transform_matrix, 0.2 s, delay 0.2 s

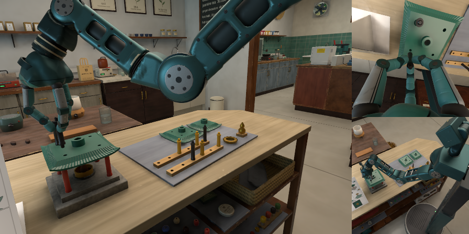R 598 127 209, 0 0 -100, -72 -69 0, 9, tips 0 -14 152, 11 6 153, -10 6 152. Base. Camera 164 429 360, 40 -87 -30, -91 -40 -4
matrix: 0.692 -0.722 0.002 0.598 -0.722 -0.692 0.000 0.127 0.002 -0.001 -1.000 0.209; gripper: 0.009; thumb: 0.000 -0.014 0.152; index: 0.011 0.006 0.153; middle: -0.010 0.006 0.152
base: 0.000 0.000 0.000

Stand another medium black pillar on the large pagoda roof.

matrix: 0.692 -0.722 0.003 0.599 -0.722 -0.692 0.000 0.126 0.002 -0.002 -1.000 0.197; gripper: 0.000; thumb: 0.000 -0.004 0.148; index: -0.003 -0.001 0.144; middle: 0.003 -0.002 0.144
